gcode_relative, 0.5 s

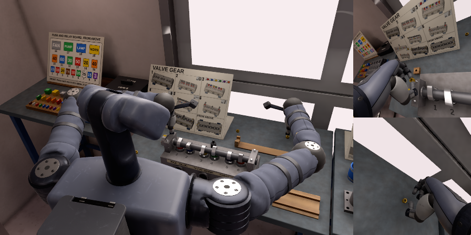R 735 -436 40, -1 -3 -100, 96 -28 0, 12, tips 17 28 106, 17 66 108, 6 44 74, -10 40 66, -21 39 60. L 510 37 165, 0 -1 -100, -94 -34 1, 2, tips 18 -34 106, 19 -58 108, 6 -45 63, -10 -42 56, -22 -42 51. Base. Camera -350 -263 874, 78 25 -58, 25 -97 -8

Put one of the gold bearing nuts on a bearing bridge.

T1 G91 G1 X0.6 Y-1.4 Z-9.2 A-9.7 B2.9 C14.3 S12.3
T2 G91 G1 X0.4 Y-0.7 Z-14.2 A0.0 B0.0 C0.0 S0.3
T2 M100 (thumb) -0.7 0.3 1.1
T2 M100 (ring) 0.5 -1.5 -1.5
